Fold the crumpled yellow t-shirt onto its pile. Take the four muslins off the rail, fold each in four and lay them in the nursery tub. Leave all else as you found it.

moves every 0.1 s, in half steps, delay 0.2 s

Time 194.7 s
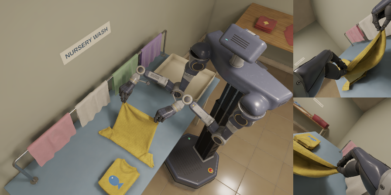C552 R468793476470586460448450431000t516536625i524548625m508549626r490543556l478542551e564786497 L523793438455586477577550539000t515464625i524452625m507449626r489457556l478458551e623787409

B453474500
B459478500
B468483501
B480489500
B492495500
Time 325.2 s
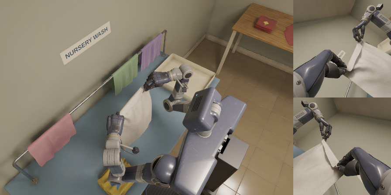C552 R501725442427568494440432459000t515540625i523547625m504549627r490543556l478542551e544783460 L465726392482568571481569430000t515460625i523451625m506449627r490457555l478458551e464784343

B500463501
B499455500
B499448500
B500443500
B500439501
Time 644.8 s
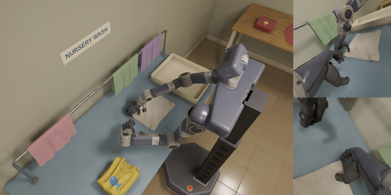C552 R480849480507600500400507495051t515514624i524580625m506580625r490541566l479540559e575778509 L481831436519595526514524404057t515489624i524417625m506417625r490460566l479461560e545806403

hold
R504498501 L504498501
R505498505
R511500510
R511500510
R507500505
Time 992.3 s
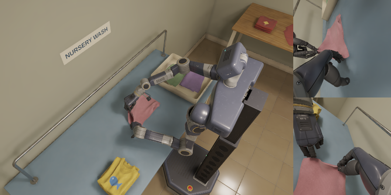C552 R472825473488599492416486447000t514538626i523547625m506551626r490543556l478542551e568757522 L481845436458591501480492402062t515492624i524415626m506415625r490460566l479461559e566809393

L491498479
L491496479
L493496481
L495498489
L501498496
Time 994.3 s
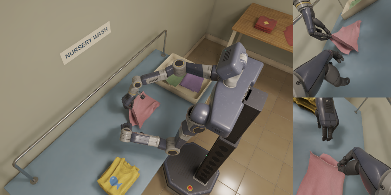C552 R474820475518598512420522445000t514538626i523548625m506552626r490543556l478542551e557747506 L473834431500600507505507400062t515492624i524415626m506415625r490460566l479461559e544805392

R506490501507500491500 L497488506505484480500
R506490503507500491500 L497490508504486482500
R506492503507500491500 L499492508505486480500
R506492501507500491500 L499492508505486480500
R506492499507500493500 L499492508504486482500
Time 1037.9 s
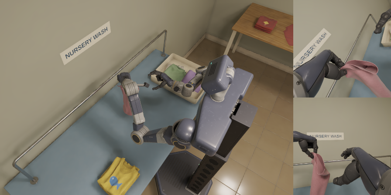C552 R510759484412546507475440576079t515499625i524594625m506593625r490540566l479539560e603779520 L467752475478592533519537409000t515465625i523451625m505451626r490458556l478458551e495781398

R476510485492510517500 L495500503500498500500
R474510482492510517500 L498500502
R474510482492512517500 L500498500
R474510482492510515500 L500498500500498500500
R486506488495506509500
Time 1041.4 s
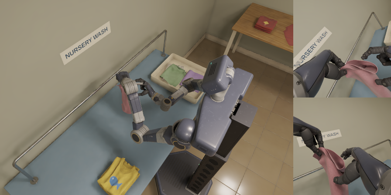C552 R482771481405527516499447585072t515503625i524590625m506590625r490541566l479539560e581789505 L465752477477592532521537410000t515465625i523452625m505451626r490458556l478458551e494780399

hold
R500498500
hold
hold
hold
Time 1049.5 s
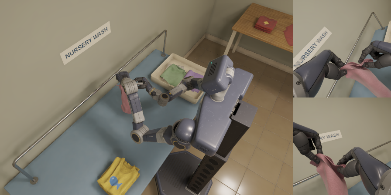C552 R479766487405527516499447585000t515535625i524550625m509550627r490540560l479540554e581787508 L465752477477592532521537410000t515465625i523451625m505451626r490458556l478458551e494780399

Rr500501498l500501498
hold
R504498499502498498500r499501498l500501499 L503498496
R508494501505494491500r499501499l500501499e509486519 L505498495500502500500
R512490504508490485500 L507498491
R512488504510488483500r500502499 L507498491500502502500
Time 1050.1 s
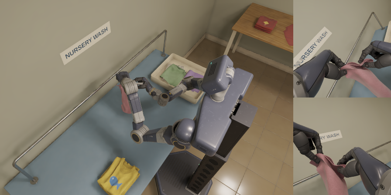C552 R479766487405529516497446584000t515535625i524550625m509550627r490541557l479541552e582786509 L465752476477592532521537409000t515465625i523451625m505451626r490458556l478458551e494780399

R512488504510488483500l500501500 L507498491500504500500
R510488501510488485500 L507500491500504500500
R510490501508488485500 L508500489
R512490502508488483500 L510500489500502500500
R512488500510488483500 L510500489500504500500
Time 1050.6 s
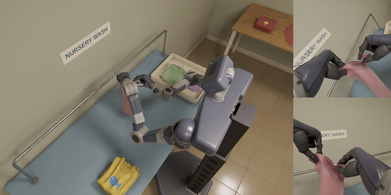C552 R482763488410542508480440578000t515535625i524550625m509549627r490543556l478542551e587780516 L467752474478592533518537409000t515465625i523451625m505451626r490458556l478458551e494781398

R512488500510488483500e508464527 L510500487
R512490500508490483500e508462527 L510498487500502500500
R512490500508490485500e509464523 L510498489500504500500
R512490500510488485500 L510498487
R512490498510488483500 L510500487500502498500
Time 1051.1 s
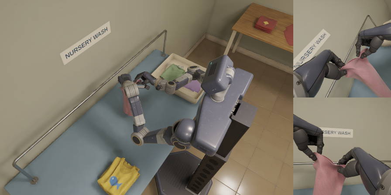C552 R485761488417555503462439569000t515535625i524549625m508549627r490543556l478542551e590771523 L469752472478592533516537408000t515465625i523451625m505451626r490458556l478458551e495782397

R512488500508488483500 L512500488500504498500
R512488498508488483500 L512500488
R512490498510488483500 L510498487500502500500
R512490498510490483500 L510498487500502500500
R513490496508490485500 L512500486500504500500
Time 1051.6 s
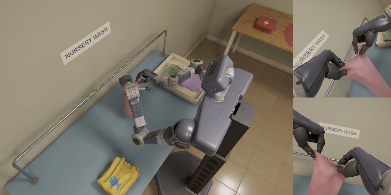C552 R488759488426568500445440558000t515535625i524549625m508549626r490543556l478542551e593760529 L472753469480592534514537408000t515465625i523451625m505451626r490458556l478458551e495783395

R513490496508488485500e510450516 L512500486
R515490496510488483500 L512498484500502500500
R516490498510488483500 L512498484500502500500
R515490496510488483500 L512500484500504500500
R515490496510490483500 L515500482
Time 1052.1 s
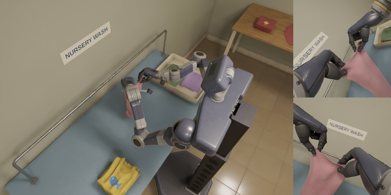C552 R492757487438578499430445546000t516535625i524550626m508549626r490543556l478542551e595747533 L475753466481592535511537408000t516465625i523450626m505452626r490458556l478458551e496785394

R516492498508490483500 L513500482500502500500
R516492498508490483500 L513500482500502500500
R516490498510490483500 L515500480500502500500
R517490496510488483500 L515500480500504500500
R519492497510488483500e510458499 L513500480
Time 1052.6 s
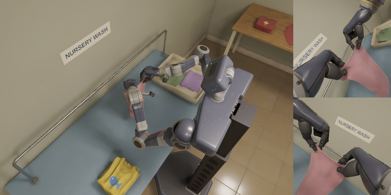C552 R496755485451587500418454533000t517535626i524551626m508549626r490543556l478542551e596735534 L479753462482592535509537408000t516465625i524449626m505453625r490458556l478458551e497787392

R519492497510490483500e508458499 L513500478498502500500
R518492499510490483500e506462497 L513500478498502500500
R518492499510490483500 L513500478500502502500
R516492500508492487500 L511500479500502502500
R510496503 L504500486498502500500
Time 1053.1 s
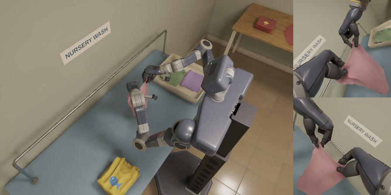C552 R501753483465594503408465519000t519535625i525552626m508548626r490543556l478542551e597724533 L484754458483592536506537407000t519464625i524446627m505454625r490458556l478458551e498788391

hold
R503500508502502498500 L497500494
hold
hold
hold
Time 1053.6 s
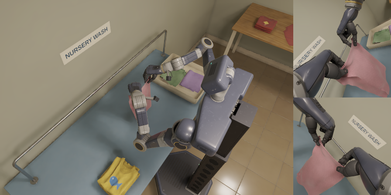C552 R502753482469595504406469515000t519536625i525552626m508548626r490543556l478542551e597723533 L485754457483592536505537407000t520463625i524446627m505454625r490458556l478458551e498788391

hold
hold
hold
hold
hold
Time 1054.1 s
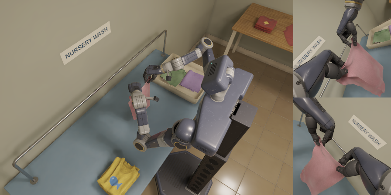C552 R503753482469595504406469515000t519536625i525552626m508548626r490543556l478542551e597723533 L485754457483592536505537407000t520463625i524446627m505454625r490458556l478458551e498788391

hold
hold
hold
hold
hold
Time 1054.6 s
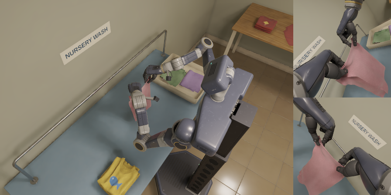C552 R503753482469595504406469515000t519536625i525552626m508548626r490543556l478542551e597723533 L485754457483592536505537407000t520463625i524446627m505454625r490458556l478458551e498788391

hold
hold
hold
hold
hold
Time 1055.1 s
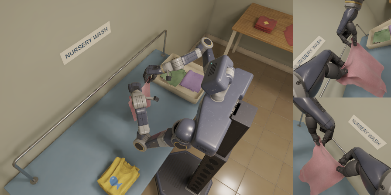C552 R503753482469595504406469515000t519536625i525552626m508548626r490543556l478542551e597723533 L485754457483592536505537407000t520463625i524446627m505454625r490458556l478458551e498788391

hold
hold
hold
hold
hold
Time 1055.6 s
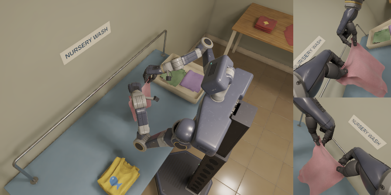C552 R503753482469595504406469515000t519536625i525552626m508548626r490543556l478542551e597723533 L485754457483592536505537407000t520463625i524446627m505454625r490458556l478458551e498788391

hold
R502500498 L503500492
R502500488 L509500491
R506500485 L516500490
R512500486 L519500491
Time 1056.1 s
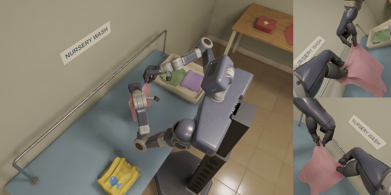C552 R503753480469595505406469515000t519536625i525552626m508548626r490543556l478542551e596722533 L486754456483592536505537407000t520463625i524447626m505454625r490458556l478458551e499788391

R518500486 L524502489500504500500
R522500485 L526502485
R527500482500500498500e498506502 L528502484500504500500
R531502480 L533502482500504500500
R535502479 L535502479500504500500
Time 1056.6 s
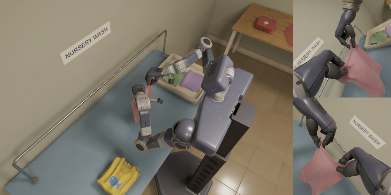C552 R508753476470595505406470515000t519535625i524551626m508548626r490543556l478542551e595722533 L493755453484592536503537407000t519464625i524448626m505453625r490458556l478458551e500790390

R537502481 L533502478500504500500
R524500487500500498500 L522500485
hold
L500500498498502500500
hold
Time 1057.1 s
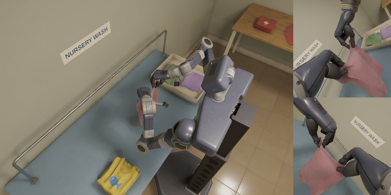C552 R514754473471595505406470515000t519535625i524551626m508548626r490543556l478542551e596722533 L499755449484592537501537407000t519464625i524448626m505453625r490458556l478458551e502791389

hold
hold
hold
hold
hold
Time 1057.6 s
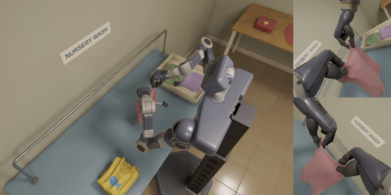C552 R514754473471596505406471515000t519535625i524551626m508548626r490543556l478542551e596722533 L499755450485592536500537407000t519464625i524448626m505453625r490458556l478458551e501791390

hold
hold
hold
hold
hold
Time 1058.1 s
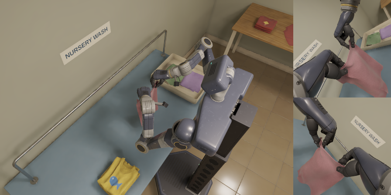C552 R514754473471596505406471515000t519535625i524551626m508548626r490543556l478542551e596722533 L499755450485592536500537407000t519464625i524448626m505453625r490458556l478458551e501791390

hold
hold
hold
hold
hold
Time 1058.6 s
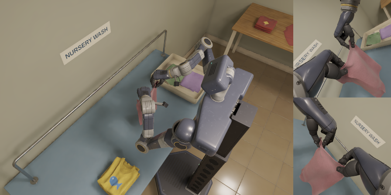C552 R514754473471596505406471515000t519535625i524551626m508548626r490543556l478542551e596722533 L499755450485592536500537407000t519464625i524448626m505453625r490458556l478458551e501791390

hold
hold
hold
hold
hold
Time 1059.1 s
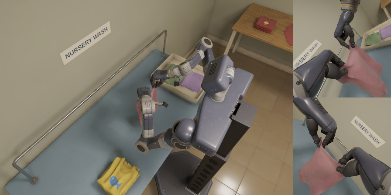C552 R514754473471596505406471515000t519535625i524551626m508548626r490543556l478542551e596722533 L499755450485592536500537407000t519464625i524448626m505453625r490458556l478458551e501791390

hold
hold
hold
hold
hold
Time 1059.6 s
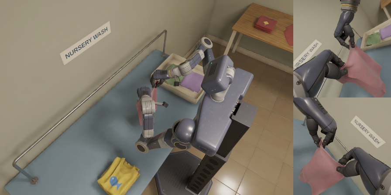C552 R514754473471596505406471515000t519535625i524551626m508548626r490543556l478542551e596722533 L499755450485592536500537407000t519464625i524448626m505453625r490458556l478458551e501791390

hold
hold
hold
hold
hold
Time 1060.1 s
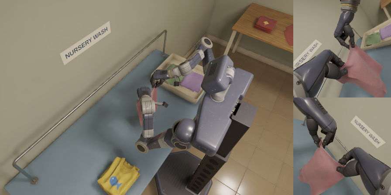C552 R514754473471596505406471515000t519535625i524551626m508548626r490543556l478542551e596722533 L499755450485592536500537407000t519464625i524448626m505453625r490458556l478458551e501791390

Re498510502
Re488530502
Re480544501
Re482538500
hold
hold
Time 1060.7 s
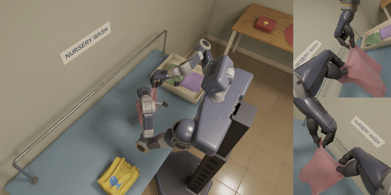C552 R514754473471596505406471515000t519535625i524551626m508548626r490543556l478542551e593729533 L499755450485592536500537407000t519464625i524448626m505453625r490458556l478458551e501791390

hold
B500499500
B498495500
B495488500
B492481500
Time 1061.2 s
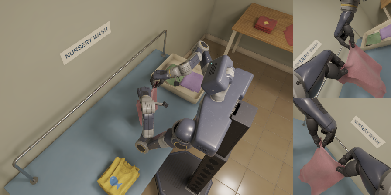C552 R514754473471596505406471515000t519535625i524551626m508548626r490543556l478542551e593730534 L499755450485592536500537407000t519464625i524448626m505453625r490458556l478458551e502791390

B490474500
B488468500
B486462500
B484457500
B482453500
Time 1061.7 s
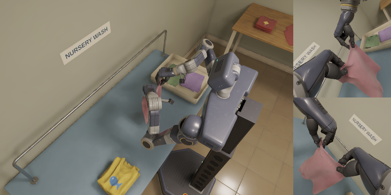C552 R526754481471596505406471515000t519535625i524551626m508548626r490543556l478542551e607730543 L511755458485592536500537407000t519464625i524448626m505453625r490458556l478458551e515791400

B480448500
B478444500
B477441501
B476438501
B475436500
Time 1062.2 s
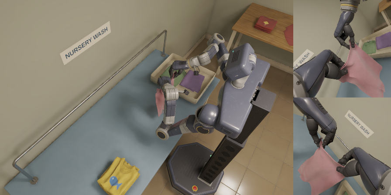C552 R551754499471596505406471515000t519535625i524551626m508548626r490543556l478542551e632730561 L536755475485592536500537407000t519464625i524448626m505453625r490458556l478458551e541791418

B475435500
B475435500
B475435500
B475435500
B476436500
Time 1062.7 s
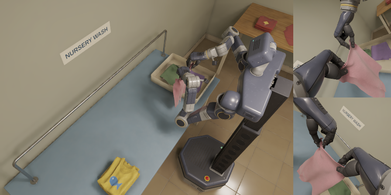C552 R582754521471596505406471515000t519535625i524551626m508548626r490543556l478542551e664730584 L567755498485592536500537407000t519464625i524448626m505453625r490458556l478458551e573791440

B477439500
B478442500
B479446501
B480450501
R501498494500500500500 B482454500
